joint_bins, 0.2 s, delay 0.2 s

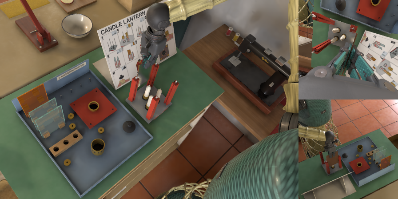R joints 133 45 44 117 -67 -68 -26, 647 -221 248, -2 1 -100, 99 -16 -3, 3. Torso joints 724. Base. Camera 356 394 1056, 19 -50 -85, -79 -59 17

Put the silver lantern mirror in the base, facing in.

122 126 123 129 121 137 131 0 128 128 128 128
